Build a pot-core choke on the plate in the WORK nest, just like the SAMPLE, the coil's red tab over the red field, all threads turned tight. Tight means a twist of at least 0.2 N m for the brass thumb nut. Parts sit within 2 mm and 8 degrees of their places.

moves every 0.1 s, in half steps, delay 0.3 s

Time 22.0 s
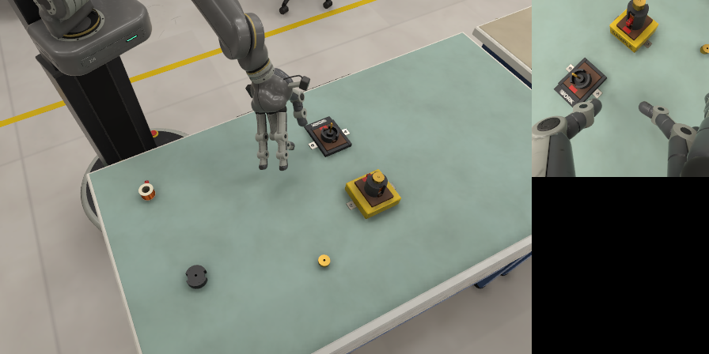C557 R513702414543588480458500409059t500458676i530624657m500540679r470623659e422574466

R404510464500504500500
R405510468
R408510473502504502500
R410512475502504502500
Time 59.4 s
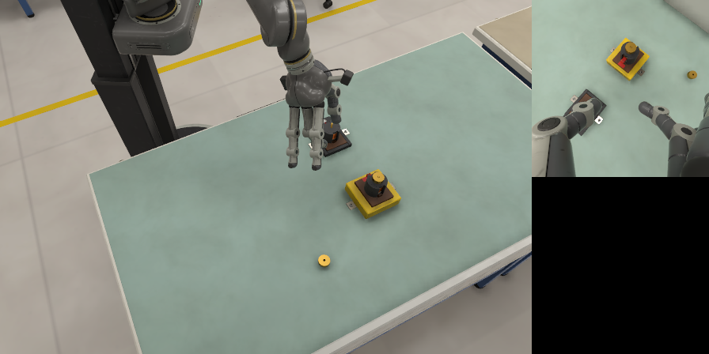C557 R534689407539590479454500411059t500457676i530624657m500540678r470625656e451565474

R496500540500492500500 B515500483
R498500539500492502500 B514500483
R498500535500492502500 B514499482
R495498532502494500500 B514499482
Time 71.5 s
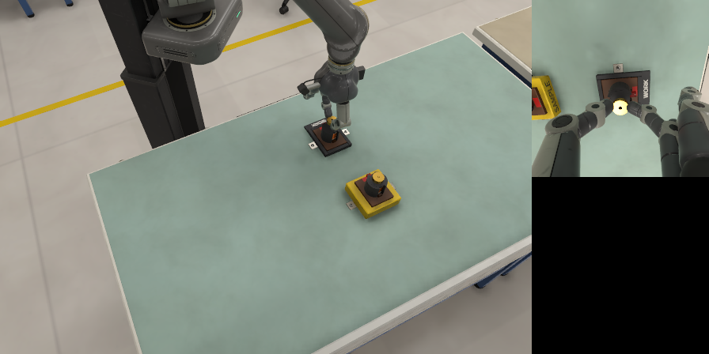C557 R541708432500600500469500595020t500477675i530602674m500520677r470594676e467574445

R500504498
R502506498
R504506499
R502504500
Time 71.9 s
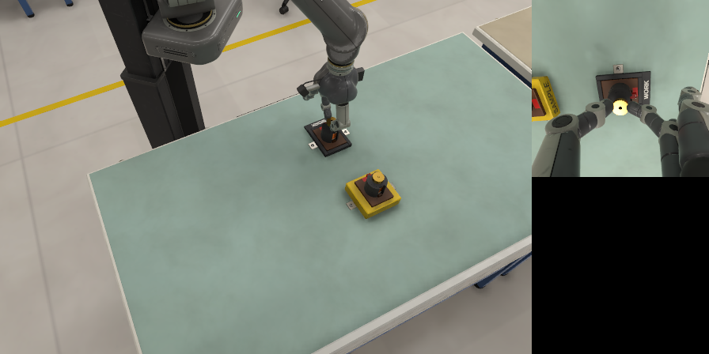C557 R540709432500600500468500595020t500477675i530602674m500520677r470594676e468574444

R502504502
R500504502
R500506502
R499504504
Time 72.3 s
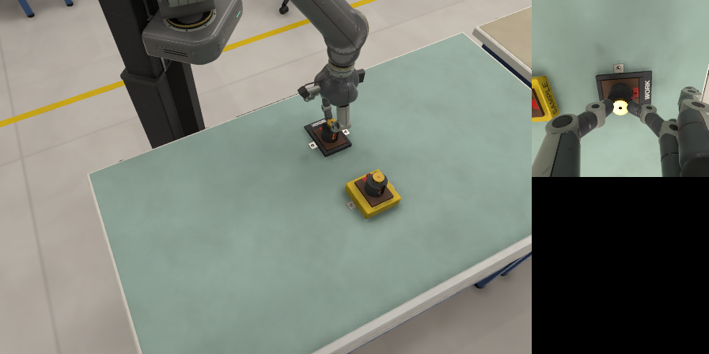C557 R541710431500600500469500595020t500477675i530602674m500521677r470594676e468575443

R499504504
R498506502
R498506500
hold
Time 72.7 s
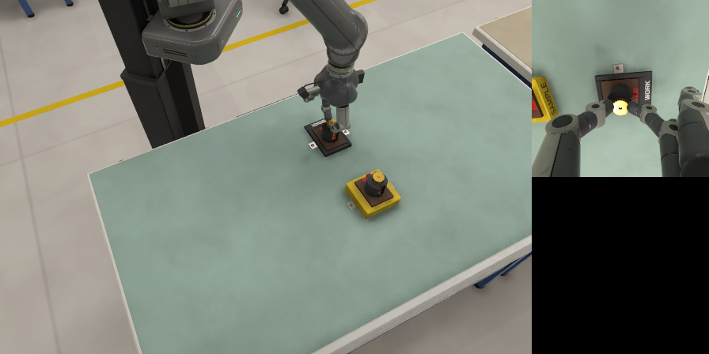C557 R541711432500600500469500595020t500477675i530602674m500521677r470594676e469575443

R500506500
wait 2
R500506500500516502500
R498506500500534502500t500513495m500480493
R498506500500552500500t500512495m500481493
R498506500500568500500
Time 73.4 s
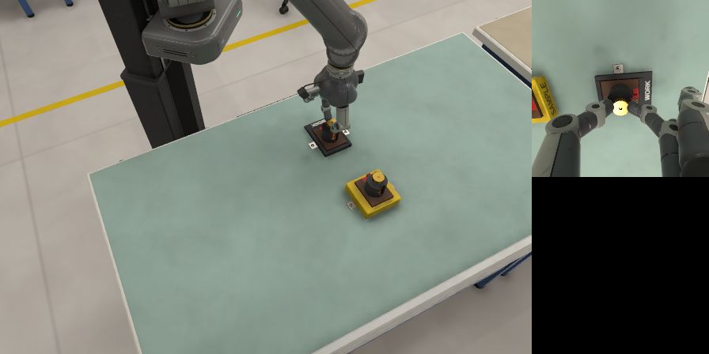C557 R541711432500600500470500595020t500477675i530602674m500521677r470594676e469575443

R498506502500586500500t500511496m500482494
R500506502500598500500
R500504502500604500500
R500506500500606500500
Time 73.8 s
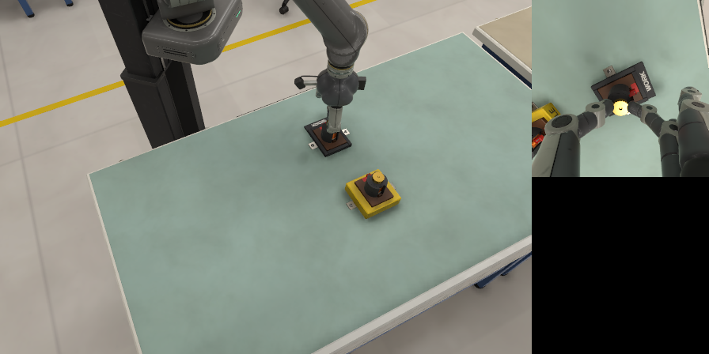C557 R541712432500600500514500599020t500477675i530602674m500521677r470594676e471574446

R500506500500606500500
R500504500500604500500
R500506500500604502500
R500506500500606500500e518498517
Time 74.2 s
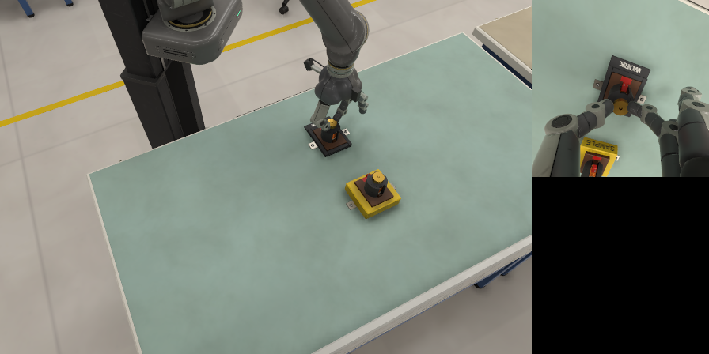C557 R541712432500600500580500560020t500477675i530602674m500521677r470594676e475571452

R500506498500606500500
R500506498500604500500
R502506498500604500500
R500506498500604500500
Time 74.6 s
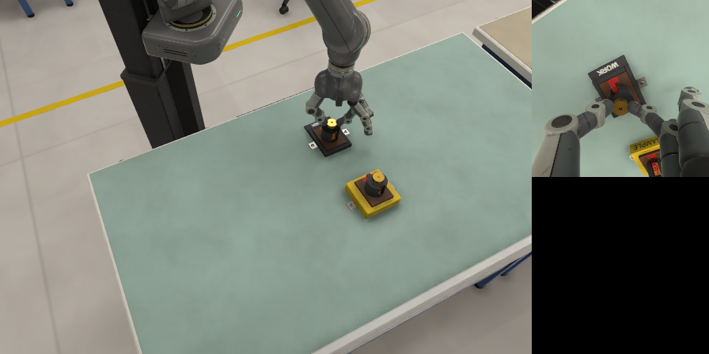C557 R541712433500600500599500485020t500477675i530602674m500521677r470594676e479570458

R500506498500606500500
R500506498500606500500
R500506498500604500500
R498506498500606500500
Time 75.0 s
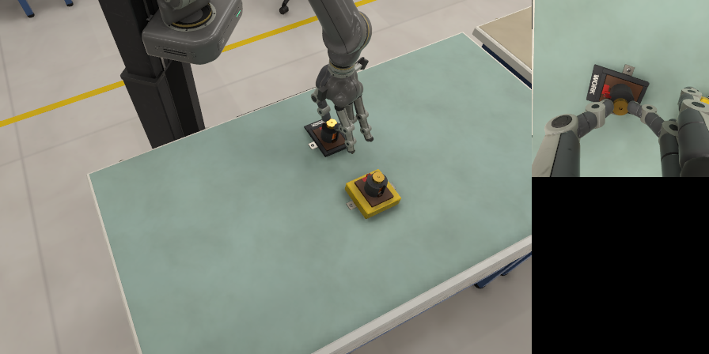C557 R542712432500600500550500413020t500477675i530602674m500521677r470594676e484569465

R498506498500606500500
R498506498500604500500
R498506498500604500500e516504517
R498506498500606500500
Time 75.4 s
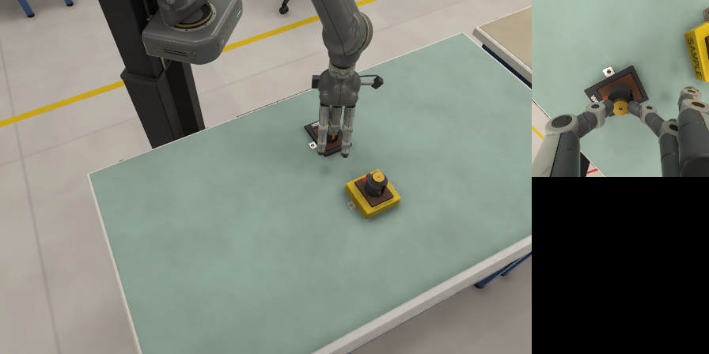C557 R542712432500600500482500402020t500477675i530602674m500521677r470594676e487569469

R496506499500606500500
R496506501500604502500
R496506501500604502500
R496506501500606500500
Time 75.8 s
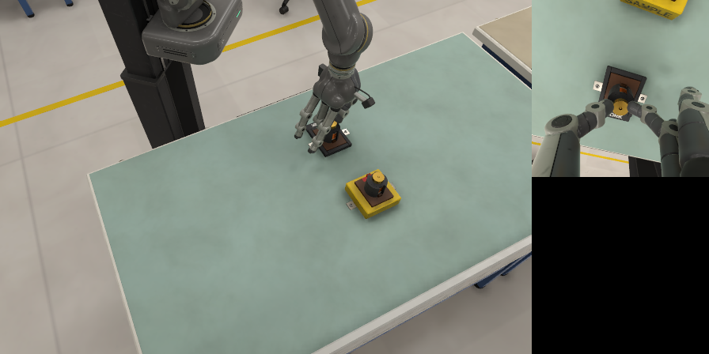C557 R541712431501600500412500453020t500477675i530602674m500521677r470594676e492569475

R496506501500606500500
R496506501500596500500
R498506502500560500500
hold
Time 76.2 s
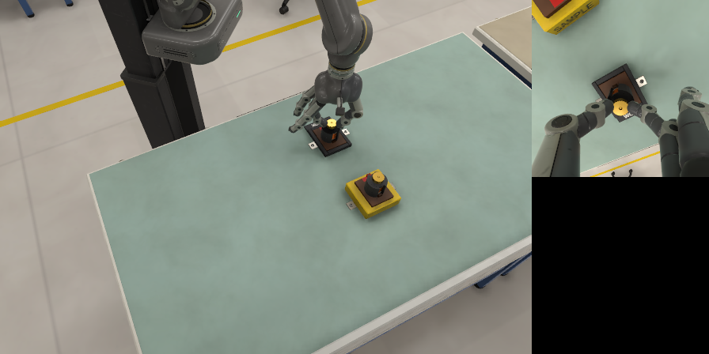C557 R541712431500600500402500521020t500477675i530602674m500521677r470594676e495570480

R498506500500504502500
hold
hold
R500500500
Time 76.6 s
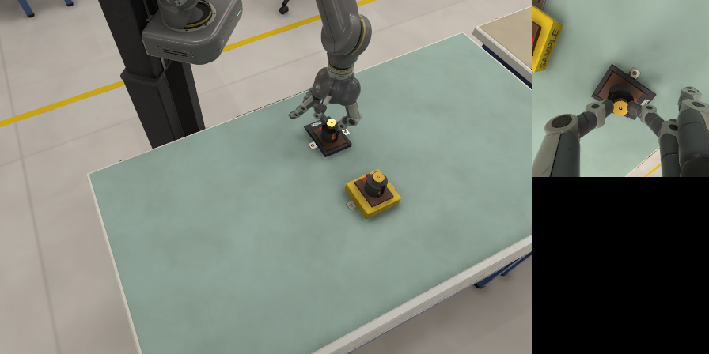C557 R541712431500600500416500554020t500477675i530602674m500521677r470594676e498571484

hold
hold
hold
R500500500
